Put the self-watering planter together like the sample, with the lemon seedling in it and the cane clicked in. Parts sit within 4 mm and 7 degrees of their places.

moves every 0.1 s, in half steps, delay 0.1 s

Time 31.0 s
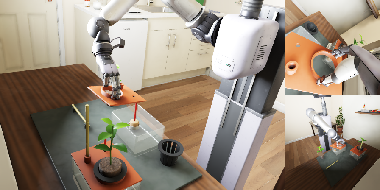C527 R482588422500600501548500412067t512499605i520580606m505578605r491536547e509508491

R564498490500450498500
R561498492500450498500
R560498491500450500500
R558500491500450500500
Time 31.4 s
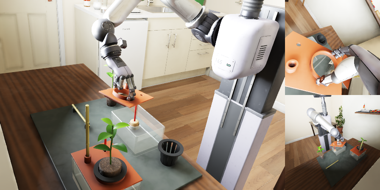C527 R492588421500600500573500432067t514499605i519581606m505578605r491537547e510508488

R557500493500450500500
R553500492500450500500t500528499
R549500493500450500500
R545500492500448500500
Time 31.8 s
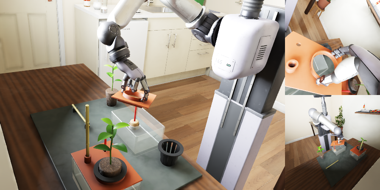C527 R500588420500600500588500452067t513499605i519581606m505578605r491537547e510508485

R540502495500450498500
R536502496500450498500e507506463
R528504496500450500500
R519504496500450500500
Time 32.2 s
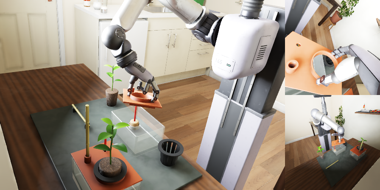C527 R507589419500600500598500482067t513499605i519581606m505578605r491537547e511510478

R513508497500450500500t499528499i499484501m501487499
R509512498500450500500
R508520500500454500500
R506528499500462500500
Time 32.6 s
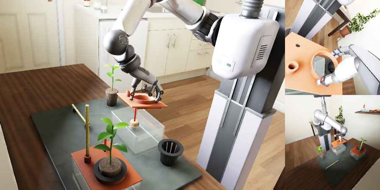C527 R508591419500600500600500510067t511499605i520580606m505578605r491537547e511513473

R506528499502474500500
hold
hold
hold
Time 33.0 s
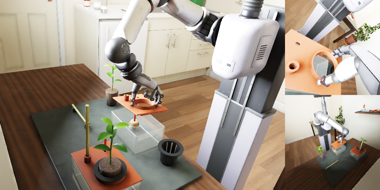C527 R508594419500600501598499521067t511499605i520580606m505578605r491537547e511516470

hold
R503500495509496504500t502528499
R505502489519492504500
R506504485525490506500
R506502485525490506500
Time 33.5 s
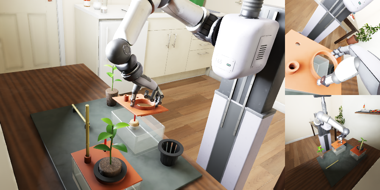C527 R509595418499600507597500523067t511499605i520580606m505578605r491537547e513517465

R505500489518494504500
R505500495510496502500t503528499
hold
R502498500
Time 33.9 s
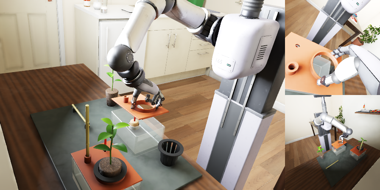C527 R509595416496599516596499527067t512499605i520580606m505578605r491537547e515520460

hold
hold
R500502500502500500500
R500508502
R500516500
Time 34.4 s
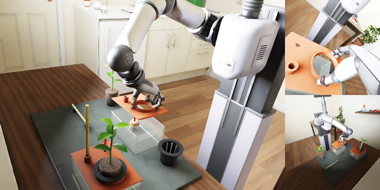C527 R509595416496599516596499527067t512499605i520580606m505578605r491537547e515520460

R500522500504500501500
R502528498505500503500
R503536497509500504500
R505540497510498502500
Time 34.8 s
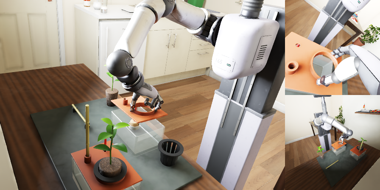C527 R508598417496598518596499527067t512499605i520580606m505578605r491537547e515522458

R505542497512498503500
R504538499
R502532498
R502526498
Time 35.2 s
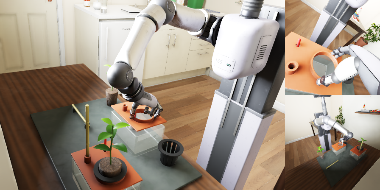C527 R509606416494597524596499528067t512499605i520580606m505578605r491537547e516529454

R502522500502500500500
R502514500
hold
hold
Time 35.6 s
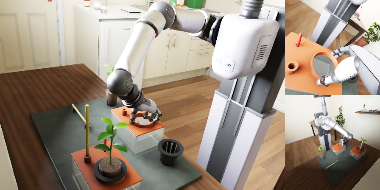C527 R509610416494597525596498528067t512499605i520580606m505578605r491537547e516532453

hold
Rt501514501i499492501m500493500
Rt499500500i500499500m500499500
Rt500498500i500502500m500502500
Rt500498500i500503500m500503500
Rt500498500i500504500m500504500
Rt500498500
Rt500499500i499500500m500503500
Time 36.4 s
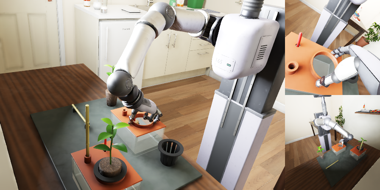C527 R509610416494597525596498528075t512495605i520585606m505581605r491537547e516532453

Ri500499500
Ri500499500
Rm500502500
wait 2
R502468498t500496499i500504499m500508500r500499503
R507436495498502502500t501495499m500509500r501498505
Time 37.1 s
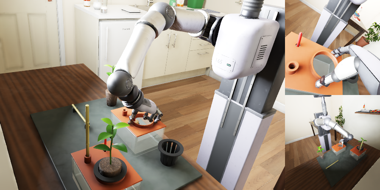C527 R509610416494597525596498528077t512495605i520584606m505584605r491537547e516531453

R520414486494506501500i500504499m500505500r501498505
R537414474490512500500r500498505
R555442459484522496500m500498500r500499504
R567474448478530497500t500499500
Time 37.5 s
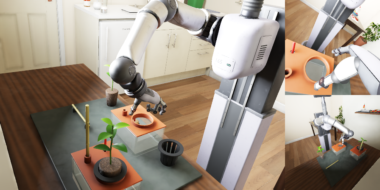C527 R512597413495597522597500524081t513490603i520589604m505591605r492534553e517522456

R575502443474534496500
R575518441472536498500
R573542443473532500500
R567562448477526501500
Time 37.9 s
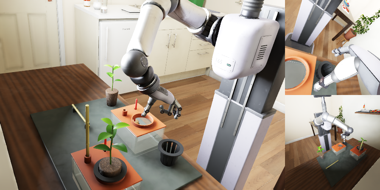C527 R524598404499600509600500506081t513489603i520589604m505590605r492534555e517519458

R552572461485518501500
R534570475
R519548488
R509526496498502500500
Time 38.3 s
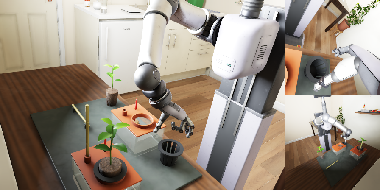C527 R531609398500600501600500496081t513489603i520589604m505590605r492534555e517524455

hold
hold
hold
R500520500
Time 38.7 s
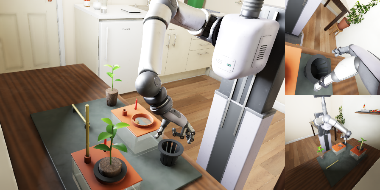C527 R532611397500600500600500495081t513489603i520589604m505590605r492534555e517525455

R500540500498500500500
R500552500
R500550500
R500534500
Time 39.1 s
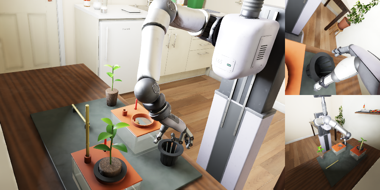C527 R532617397500600500600500496081t513489603i520589604m505590605r492534555e517528454

R502518500
hold
hold
hold
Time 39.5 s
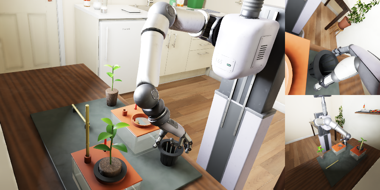C527 R532620397500600499600500495081t513489603i520589604m505590605r492534555e517531453

Rt500506501i500496501m500496500
Ri500495501m500495500
Ri500495501m500495500
Rt500502501i500499500m500500501
Rt500506502i500497501m500499500r500500499
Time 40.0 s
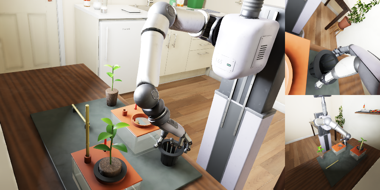C527 R532620397500600499600500495080t513492603i520585605m505585605r492534555e517531453

Rt500510503i500495502m500496501r500500497
Rt500511503i499494502m500495500
Ri499493501
R502496500t500510502i499492502m500495500r500500498
R502468500r500500498
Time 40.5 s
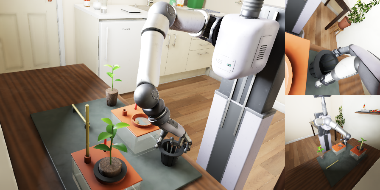C527 R532620397500600499600500495078t513494605i520585605m505584606r492534552e517531453

R500434500m500496500r500500498
R500398500500504500500
R502378502500508500500r500500498e512416529
R497368505500516500500
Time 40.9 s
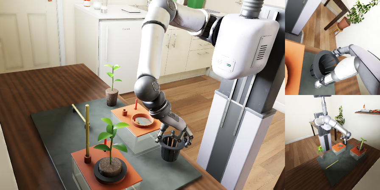C527 R532610397500600499600500494078t513494605i520585606m505584606r492534550e517522456

R491370512500522500500
R473394529500532500500r500501498
R452422547502540500500
R432456564502544500500
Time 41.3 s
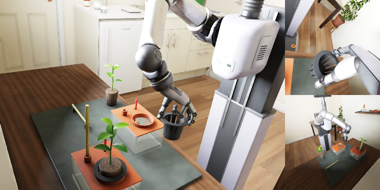C527 R530592399500600499599500484078t513494605i520585606m505584606r492534548e518511463

R419480574502546498500
R414502579500544498500r500501500
R417516577500542500500
R435532561500532500500
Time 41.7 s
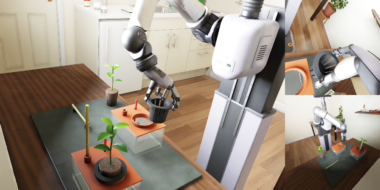C527 R516587411500600500590500457078t513494605i520585606m505584606r492535547e513506480

R458542542502522500500
R479534522
hold
hold
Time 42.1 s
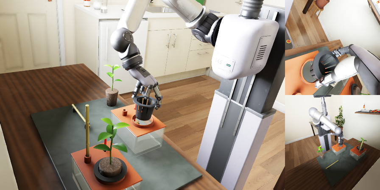C527 R509593418500600500584500446078t513494605i520585606m505584606r492536547e511508484

hold
hold
R504520499500500498500
R505540497e490522481
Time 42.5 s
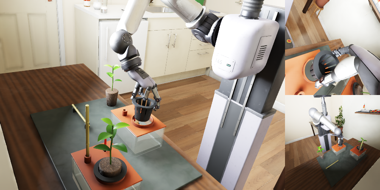C527 R508594418500600501584500446078t513494605i520585606m505584606r492536547e510508484

R505556497503500497500
R503560497
R502554498
R502544498
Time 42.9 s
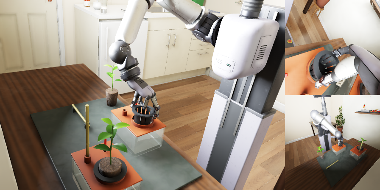C527 R509603418502600502584499446078t513494605i520585606m505584606r492536547e508513481

R502534500
R502528500
R502518498
R502510498
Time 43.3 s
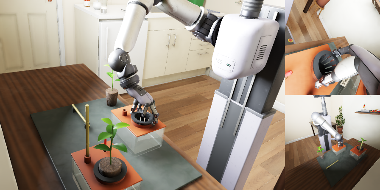C527 R509608418502600502584499446078t513494605i520585606m505584606r492536547e507517479

hold
Rt499509502
hold
hold
Rt500505501i500497500m500498500
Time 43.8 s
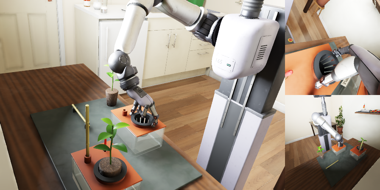C527 R509609418502600502584499446078t512493604i520585606m505584606r492536547e507517479

Rt501500500i500501500m500501500
Rt501499500i500502500m500502500
R502496500t501498499m500503500
R502488500t500498499m500503500
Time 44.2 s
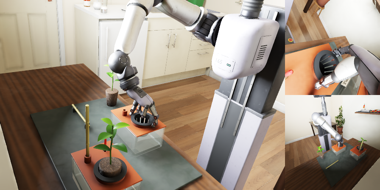C527 R509609418502600502584499446081t512492604i520587605m505585606r492536547e507517479

R502480500i500501500m500502500
R502470498
R502464498i500503499m500502500r500499503
R502470498t500499500r500499504
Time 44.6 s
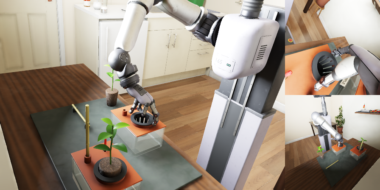C527 R509606418502600502584499446081t512490603i520587605m505588606r492536547e508515480

Ri500502499r500499505
Rr500499505
Rr500499504
hold
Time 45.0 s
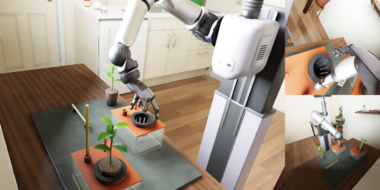C527 R509603418502600502584499446081t512490603i520588604m505589606r492534553e508513481

hold
R498470491500508502500t500508501i500488501m500492499r500500501
R490446479501518504500t500512501i500484501m500488499
R482436463501530504500t500513501i500486501m500489500
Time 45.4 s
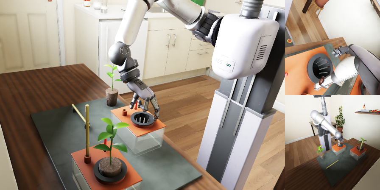C527 R508600417501600502582500443072t512496604i520579605m505582605r492534555e509511481

R476448451503540507500t500511500i500495500m500489500
R469466448505546507500t500505500i500497500m500495500
R465480449505548507500t500504500m500495500
R456488461507550506500t501508500i500495500m500497500r500500499
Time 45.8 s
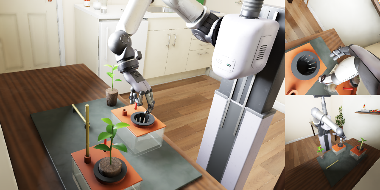C527 R503593409498600504567504426055t512506604i520572605m505573605r492534556e513507478

R449492474507550506500t500501500i500499500m500498500r500501500
R440494486507550506500r500501500
R431494496506550508500r500500501
R427496506507550506500t500499500i500501500
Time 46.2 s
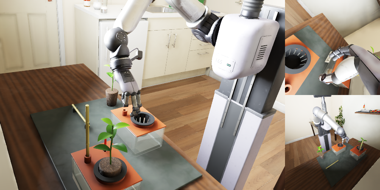C527 R494592406497600509544509410051t513507605i520571605m505571605r492534555e515506475

R421496515507550506500
R417496520507550506500
R414496525507550504500
R411498529507550504500e504506484
